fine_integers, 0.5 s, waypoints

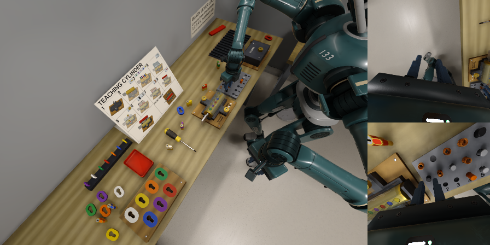R 399 -72 59, 0 1 -100, -72 -69 -1, 21. L 351 421 216, 0 0 -100, 50 -86 0, 36. Base. Camera 556 572 823, 9 -46 -88, -100 -7 -7
39921,-7184,5863,-28796,12241,78,2137,35116,42086,21551,-30297,-8194,28,3624,0,0,0

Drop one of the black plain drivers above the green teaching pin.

40000,-7167,3228,-28993,12176,-43,2137,35119,42056,21553,-30298,-8193,30,3624,8,19,-1
